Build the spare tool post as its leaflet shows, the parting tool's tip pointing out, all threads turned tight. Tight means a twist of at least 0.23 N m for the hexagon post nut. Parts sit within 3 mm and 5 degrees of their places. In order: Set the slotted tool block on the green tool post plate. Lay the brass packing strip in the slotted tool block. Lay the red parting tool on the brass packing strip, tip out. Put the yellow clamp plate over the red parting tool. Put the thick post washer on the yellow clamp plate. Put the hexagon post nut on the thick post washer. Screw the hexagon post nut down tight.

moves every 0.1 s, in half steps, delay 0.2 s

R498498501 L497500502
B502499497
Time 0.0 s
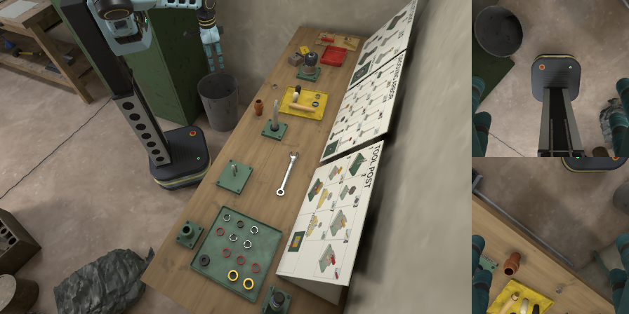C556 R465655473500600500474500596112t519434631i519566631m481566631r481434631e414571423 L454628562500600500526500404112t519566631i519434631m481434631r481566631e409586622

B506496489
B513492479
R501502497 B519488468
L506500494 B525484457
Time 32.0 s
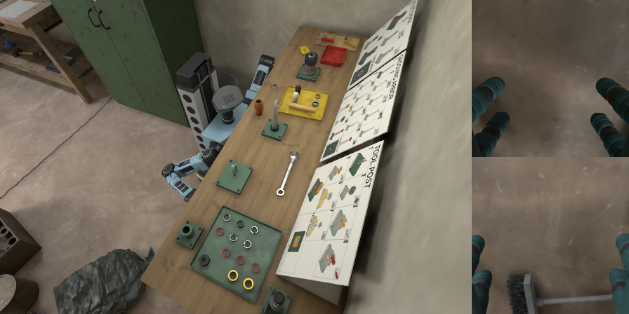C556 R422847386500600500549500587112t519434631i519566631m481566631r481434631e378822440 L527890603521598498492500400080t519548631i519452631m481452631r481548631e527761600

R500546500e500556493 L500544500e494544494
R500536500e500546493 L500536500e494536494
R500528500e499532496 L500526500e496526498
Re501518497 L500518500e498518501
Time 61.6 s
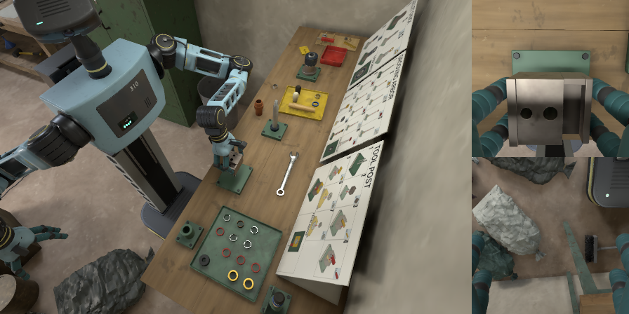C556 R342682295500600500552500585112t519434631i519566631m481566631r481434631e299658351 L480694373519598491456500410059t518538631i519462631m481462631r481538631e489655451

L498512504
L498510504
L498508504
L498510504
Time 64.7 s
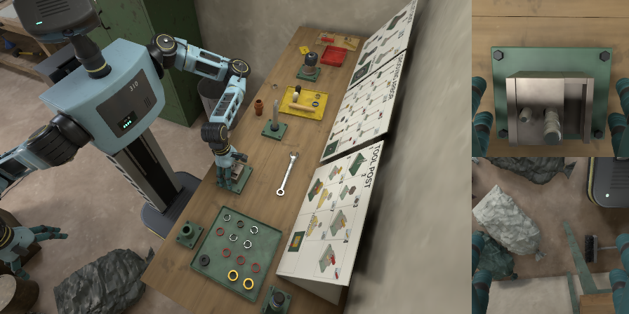C556 R342682295500600500552500585112t519434631i519566631m481566631r481434631e299658350 L480711373519598491456500410112t518566631i519435631m481435631r481565631e487661453

L501418509504508502500t500491499i500510499m500509499r500490499
L504404528510516501500t500489499i500511498m500510499r500489498
L509406558516524502500t500488494i500512492m500512494r500488492e520444530
L517426592519530504500t500487487i500514486m500512488r500486486e517440563
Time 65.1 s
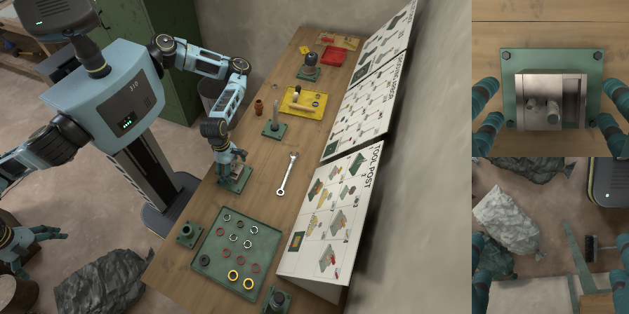C556 R342682295500600500552500585112t519434631i519566631m481566631r481434631e299658350 L480702374518598492454501411085t518551631i519450631m481449631r481551631e489656453

L522452617522532505500t500484482i500516483m500517482r500484483e510446592
L523476633523534506500t500487486i500513486m500514485r500486486
L524488639523534509500t500490490i500510490m500511489r500490490
L524494642523534509500t500491495i500509494m500509493r500491494
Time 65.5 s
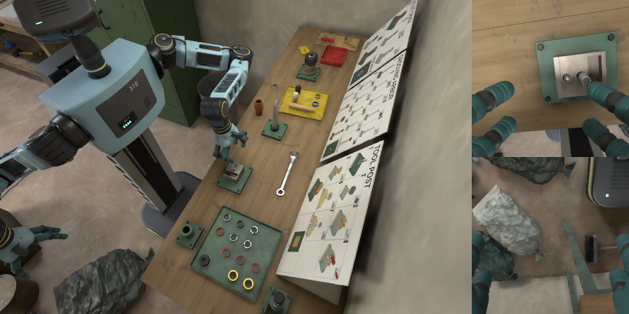C556 R342682295500600500552500585112t519434631i519566631m481566631r481434631e299658350 L483690391515599499438509422044t519530614i519470615m481469616r481530615e491648465

L524496642524534511500t500491497i500509497m500508496r500491497
L524496642524534511500t500497499i500503499m500508498r500497499
L525496641524534511500t500497500i500505500r500495500
L525496641523532514500t500498499i500503498m500503498r500497498
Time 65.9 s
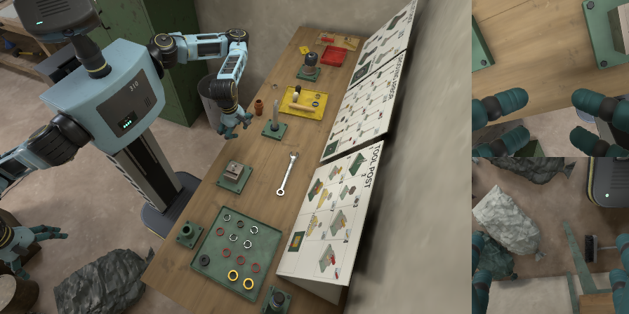C556 R342682295500600500552500585112t519434631i519566631m481566631r481434631e299658350 L487689413511599509424514437025t519520609i519479609m481479609r481521609e486643485

L525496641523532514500t500494497i500509495m500507496r500491495
L524496639521532515500t500498499i500504498m500504498r500496498
L521498634521530515500t500496497i500507496m500508496r500493496
L520498623519528514500t500502502i500497503m500497503r500503503
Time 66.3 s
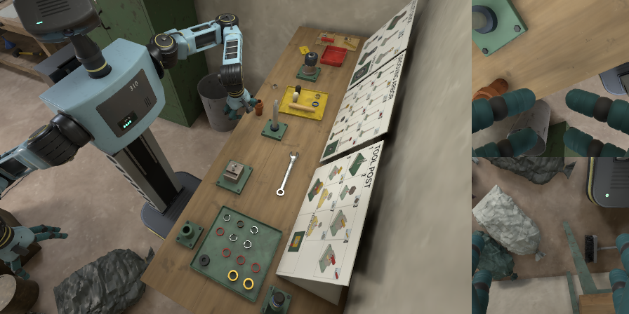C556 R342682295500600500552500585112t519434631i519566631m481566631r481434631e299658350 L492689436507598518413515454015t519516607i519485606m481485607r481515606e475637501

L518498605518522512500i500496503m500496503
L513498578514516510500
L508498545509510506500
hold
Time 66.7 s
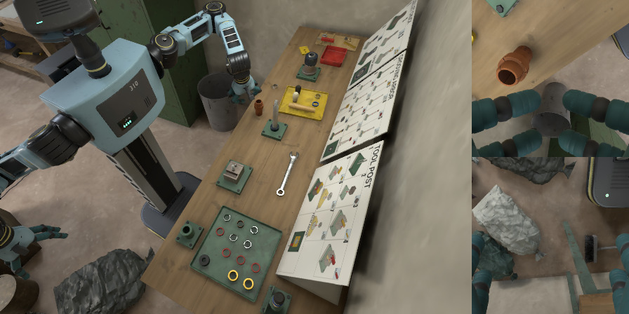C556 R342682295500600500552500585112t519434631i519566631m481566631r481434631e299658350 L495688454503596527406512467019t519518609i519483609m481483609r481517609e465632510

hold
hold
hold
hold
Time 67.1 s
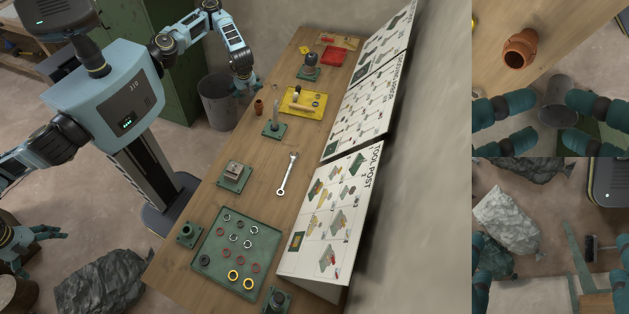C556 R342682295500600500552500585112t519434631i519566631m481566631r481434631e299658350 L495688456502596528405511470020t519518609i519482609m481482609r481518609e464631511

hold
hold
L499500498
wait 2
L500500500
hold
L500500500
hold
B502504501
B505510503
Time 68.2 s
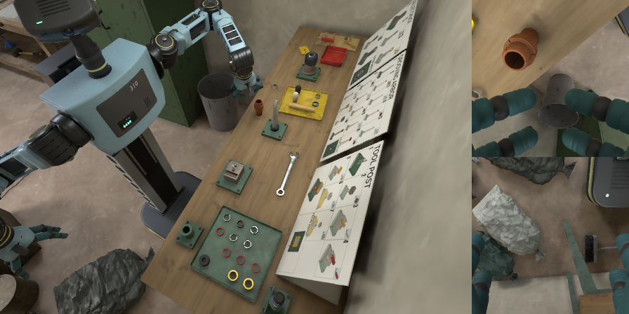C556 R342682295500600500552500585112t519434631i519566631m481566631r481434631e299658350 L495688456503596528405511470020t519518609i519482609m481482609r481518609e465631511

B508517505
B511523507
B514530509
B517537511
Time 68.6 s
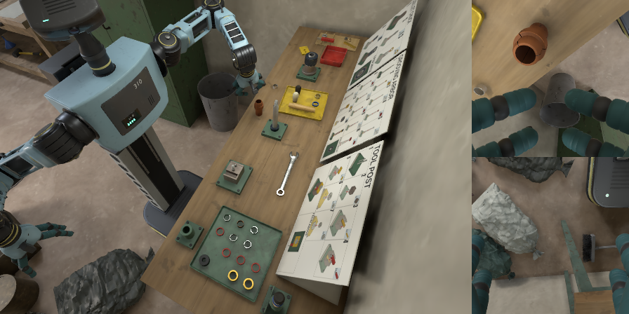C556 R349682298500600500551500586112t519434631i519566631m481566631r481434631e306658353 L501688461502596529406512468020t519518609i519482609m481482609r481518609e469631516

B519542513
B521547515
B524552516
B526556517
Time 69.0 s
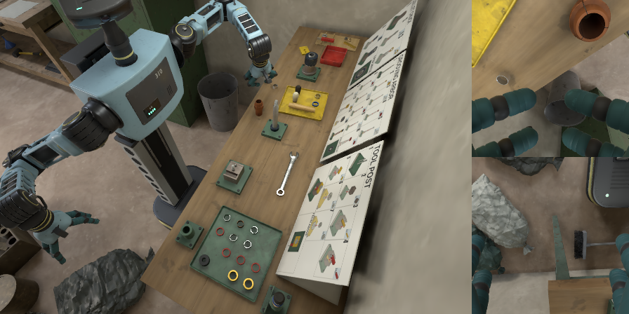C556 R370682309500600500548500588112t519434631i519566631m481566631r481434631e325658362 L515688477501596529407512465020t519518609i519482609m481482609r481518609e482631530

B527559518
B528562519
B529564519
B529565519
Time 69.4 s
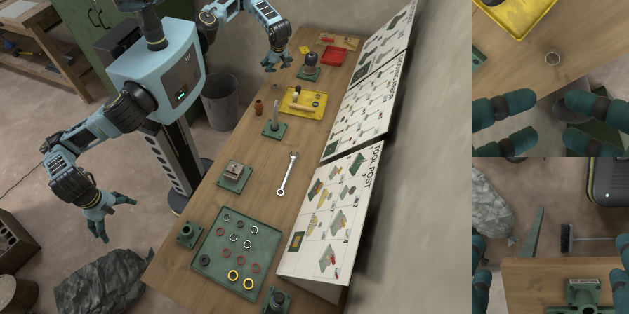C556 R399682324500600500543500590112t519434631i519566631m481566631r481434631e351658375 L535688500499596529409512460020t519518609i519482609m481482609r481518609e498631552

B529565520
B529565520
B529563519
B528561518
